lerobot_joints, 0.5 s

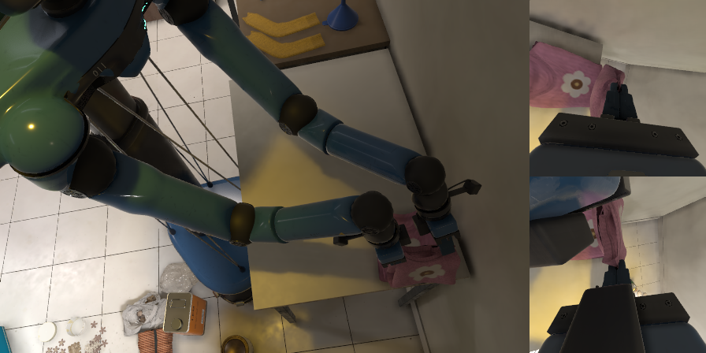R joints -12 37 89 -7 -107 -21, 669 -114 212, 34 -4 -94, 47 -86 21, 5. L joints -20 53 55 7 -76 -128, 768 -56 213, 45 -28 -85, 42 -77 48, 5. Torso joints 670. Base. Camera 587 -365 1108, -27 35 -89, 93 35 -14
{"right_j1.pos": -12.2, "right_j2.pos": 36.8, "right_j3.pos": 89.2, "right_j4.pos": -6.7, "right_j5.pos": -107.1, "right_j6.pos": -21.4, "right_grip.pos": 5, "left_j1.pos": -19.6, "left_j2.pos": 52.5, "left_j3.pos": 55.0, "left_j4.pos": 6.5, "left_j5.pos": -76.3, "left_j6.pos": -127.5, "left_grip.pos": 5, "t1.pos": 669.7, "forward.pos": 0.0, "left.pos": 0.0, "turn_left.pos": 0.0}

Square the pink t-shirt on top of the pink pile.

{"right_j1.pos": -11.6, "right_j2.pos": 36.4, "right_j3.pos": 89.3, "right_j4.pos": -5.4, "right_j5.pos": -106.5, "right_j6.pos": -24.6, "right_grip.pos": 0, "left_j1.pos": -20.5, "left_j2.pos": 52.4, "left_j3.pos": 55.0, "left_j4.pos": 3.1, "left_j5.pos": -77.5, "left_j6.pos": -123.5, "left_grip.pos": 0, "t1.pos": 669.7, "forward.pos": 0.0, "left.pos": 0.0, "turn_left.pos": 0.0}
